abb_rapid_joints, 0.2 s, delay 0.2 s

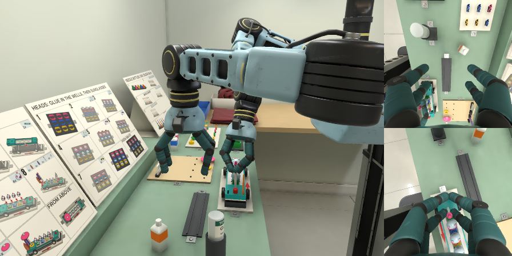R joints 118 11 -122 121 -97 34 -54, 346 80 120, 13 41 -90, 97 -24 4, 0, tips 18 -5 131, 19 8 130, -19 11 132, -19 -8 131. L joints 103 61 -98 109 -82 92 48, 453 259 201, 0 0 -100, 100 2 0, 69, tips 19 43 131, 19 -43 131, -19 -43 131, -19 43 131. Torso joints 668. Base. Camera 345 814 450, 16 -95 -28, -99 -16 -1
T_ROB_R: MoveAbsJ [117.5,11.0,-122.2,120.6,-96.8,33.6,-54.2], vmax, fine, tool0;
T_ROB_R: g_MoveTo 0.0;
T_ROB_R: Set_thumb [18.5,-4.9,130.6];
T_ROB_R: Set_index [18.6,8.2,130.3];
T_ROB_R: Set_middle [-18.6,11.2,131.8];
T_ROB_R: Set_ring [-18.6,-7.9,131.1];
T_ROB_L: MoveAbsJ [103.5,61.1,-97.6,108.8,-82.5,91.8,48.4], vmax, fine, tool0;
T_ROB_L: g_MoveTo 69.4;
T_ROB_L: Set_thumb [18.6,43.0,130.8];
T_ROB_L: Set_index [18.6,-42.6,130.9];
T_ROB_L: Set_middle [-18.6,-42.8,130.8];
T_ROB_L: Set_ring [-18.6,42.9,131.0];
Set_torso [668.0];
Set_base [0.0,0.0,0.0];

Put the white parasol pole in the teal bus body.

T_ROB_R: g_MoveTo 18.0;
T_ROB_R: Set_thumb [18.5,-17.6,131.3];
T_ROB_R: Set_index [18.6,17.6,131.2];
T_ROB_R: Set_middle [-18.6,17.5,131.3];
T_ROB_R: Set_ring [-18.6,-17.5,131.1];
T_ROB_L: g_MoveTo 69.5;
T_ROB_L: Set_index [18.6,-42.4,130.9];
T_ROB_L: Set_middle [-18.6,-43.0,130.7];
T_ROB_L: Set_ring [-18.6,43.2,131.0];
Set_base [0.0,0.1,0.0];
